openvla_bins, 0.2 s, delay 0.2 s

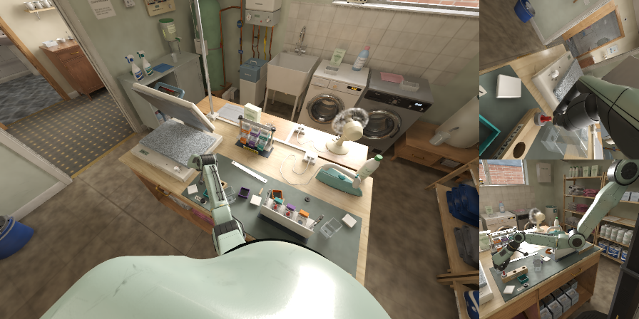R -231 55 1017, 17 29 94, -91 -33 26, 0, tips 17 48 149, 23 62 150, 8 52 84, -13 49 74. Base. Camera 944, 0 -63 -78

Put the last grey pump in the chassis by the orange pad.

129 131 132 128 128 128 65 128 118 128 127 138 127 128 128 130 128 128 130 128 128 128
